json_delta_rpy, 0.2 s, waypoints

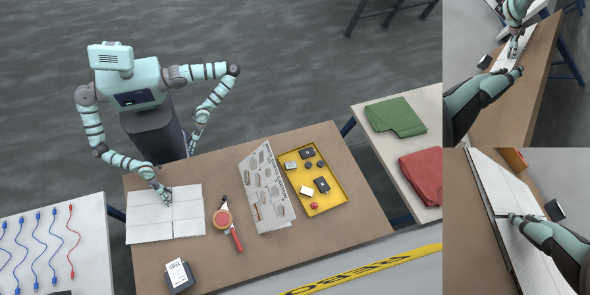R 536 7 -6, 9 -6 -99, 92 38 7, 42, tips 59 73 73, 29 123 78, 5 132 81. L 301 271 95, 5 -3 -100, -84 54 -5, 40, tips 58 -73 73, 28 -122 80, 5 -129 85. Base. Camera 1021 288 1480, -42 8 -90, 22 97 -2

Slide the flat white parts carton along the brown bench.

{"right": {"position": {"x": -34.9, "y": 22.6, "z": -6.1}, "rotation": {"roll": -0.5, "pitch": 0.3, "yaw": 0.3}, "grip": 0.55, "thumb": {"thumb_x": 1.9, "thumb_y": -3.0, "thumb_z": 2.0}, "index": {"index_x": -0.1, "index_y": 0.0, "index_z": 0.8}, "middle": {"middle_x": -1.0, "middle_y": -1.0, "middle_z": 2.0}}, "left": {"position": {"x": 0.4, "y": -0.2, "z": -0.5}, "rotation": {"roll": -0.4, "pitch": 0.0, "yaw": 0.0}, "grip": 0.50, "thumb": {"thumb_x": 0.3, "thumb_y": -0.1, "thumb_z": 0.6}, "index": {"index_x": 0.3, "index_y": -1.6, "index_z": -1.3}, "middle": {"middle_x": 0.1, "middle_y": -2.3, "middle_z": -3.4}}, "base": {"forward": -0.3, "left": -0.6, "turn_left": 0.0}}
